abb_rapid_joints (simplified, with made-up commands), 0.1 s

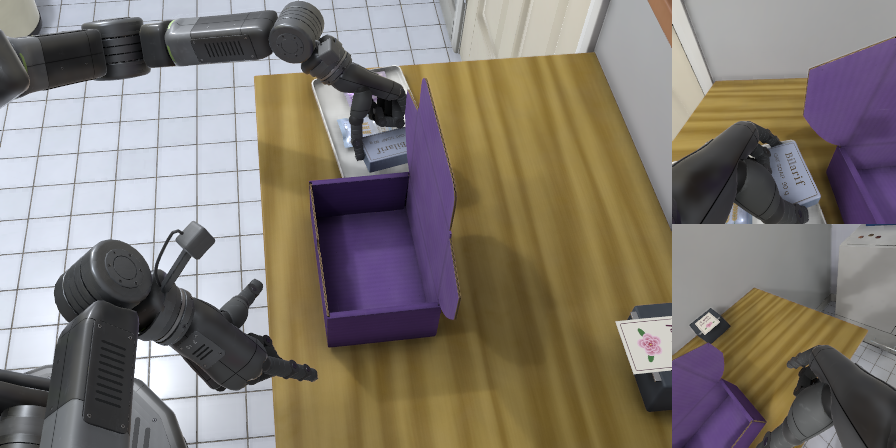R joints 113 41 -94 135 -123 91 -5, 473 -88 198, 50 57 -65, 51 -80 -31, 72, tips 15 -12 123, 16 105 124, 6 43 75, -10 40 66, -21 39 60. L joints 46 49 -24 88 62 -57 43, 627 317 59, 17 -56 -81, -96 -28 0, 54, tips 15 -1 125, 15 -95 126, 6 -44 65, -10 -40 58, -21 -40 52. Torso joints 188. Base. Camera 521 -550 1013, 2 60 -80, 100 -3 0
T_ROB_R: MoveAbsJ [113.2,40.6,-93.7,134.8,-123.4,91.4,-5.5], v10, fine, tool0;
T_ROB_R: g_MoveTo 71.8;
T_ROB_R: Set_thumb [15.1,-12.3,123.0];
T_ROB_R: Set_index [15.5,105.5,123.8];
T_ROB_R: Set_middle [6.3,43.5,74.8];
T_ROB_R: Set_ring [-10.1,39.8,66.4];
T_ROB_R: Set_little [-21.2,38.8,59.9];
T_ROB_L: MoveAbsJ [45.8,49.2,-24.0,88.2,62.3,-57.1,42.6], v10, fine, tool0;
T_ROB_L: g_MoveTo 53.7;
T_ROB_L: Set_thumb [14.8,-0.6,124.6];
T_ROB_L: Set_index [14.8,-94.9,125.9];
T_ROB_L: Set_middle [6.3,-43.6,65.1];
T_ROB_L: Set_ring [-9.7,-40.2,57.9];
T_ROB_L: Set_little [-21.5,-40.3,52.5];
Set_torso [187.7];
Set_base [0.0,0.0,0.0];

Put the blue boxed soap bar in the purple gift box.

T_ROB_R: MoveAbsJ [113.2,40.7,-93.7,134.9,-123.4,91.4,-5.4], v10, fine, tool0;
T_ROB_R: g_MoveTo 71.5;
T_ROB_R: Set_thumb [14.9,-12.0,123.1];
T_ROB_R: Set_index [15.7,105.7,124.2];
T_ROB_R: Set_middle [6.3,43.5,74.7];
T_ROB_R: Set_ring [-10.1,39.6,66.0];
T_ROB_R: Set_little [-21.6,39.1,60.4];
T_ROB_L: MoveAbsJ [45.4,49.8,-23.7,89.5,62.5,-57.5,43.4], v60, fine, tool0;
T_ROB_L: g_MoveTo 38.9;
T_ROB_L: Set_thumb [15.1,-13.1,124.9];
T_ROB_L: Set_index [15.4,-83.5,127.0];
T_ROB_L: Set_middle [6.3,-43.5,63.4];
T_ROB_L: Set_ring [-9.7,-40.6,56.5];
T_ROB_L: Set_little [-21.4,-40.8,51.2];
Set_base [0.1,-0.1,0.0];
